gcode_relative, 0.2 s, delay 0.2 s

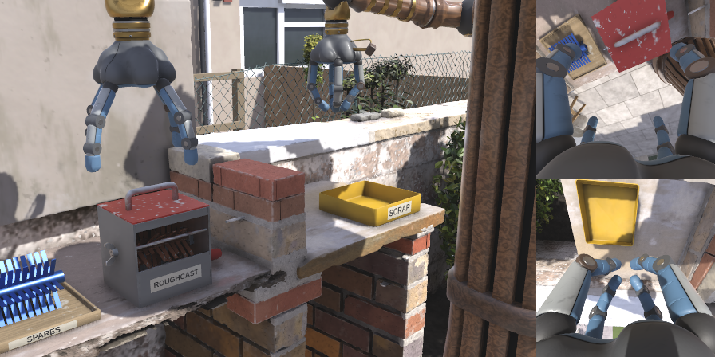R 568 -95 292, 0 0 -100, 56 83 0, 30, tips 0 -25 179, 25 0 179, 0 25 179, -25 0 179. L 324 543 292, 0 0 -100, 46 -89 0, 191, tips 0 106 179, 105 0 179, 0 -105 179, -105 0 179. Base. Camera -584 889 488, 80 -54 -25, -56 -83 -1

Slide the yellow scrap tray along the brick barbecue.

T1 G91 G1 X0.0 Y0.0 Z0.0 A0.0 B0.0 C0.0 S30.4
T2 G91 G1 X-0.2 Y-0.3 Z0.2 A0.0 B0.0 C0.0 S191.9
M100 (base) 16.1 -5.1 -1.3
